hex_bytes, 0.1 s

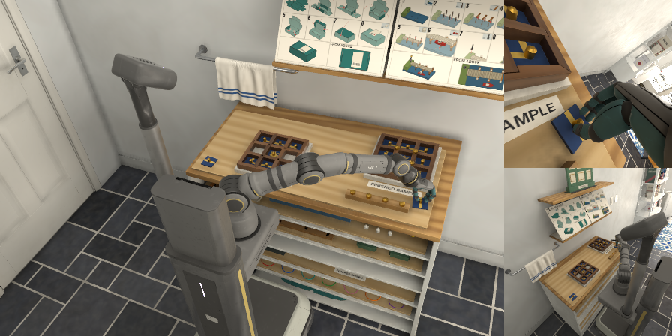R 477 1302 1159, 0 100 1, 100 0 -3, 15, tips 13 26 105, 18 54 105, 3 53 106. Base. Camera 1341, -7 68 73, 99 11 0

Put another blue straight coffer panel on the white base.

800800800800800800EE48018198008007EA8008007E7800800800800
